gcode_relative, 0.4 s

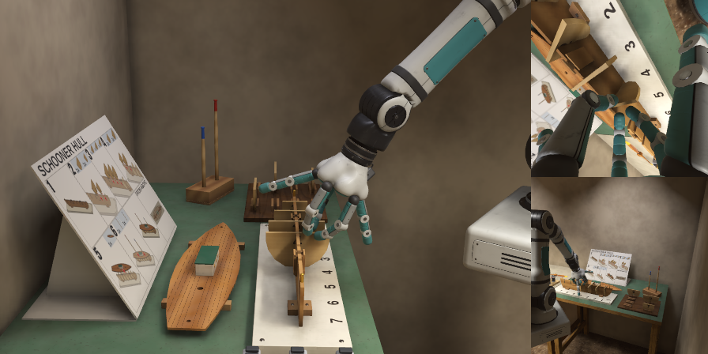R 402 330 109, 37 26 -89, -61 80 -2, 19, tips 0 -17 147, 112 -36 130, 11 14 146, -10 14 147, -112 -37 130. Base. Camera -173 1214 517, 59 -76 -28, -79 -62 1

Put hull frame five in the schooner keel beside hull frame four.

G91 G1 X40.7 Y-41.7 Z27.6 A0.3 B0.7 C-10.7 S19.1
M100 (little) -1.7 0.1 -1.3
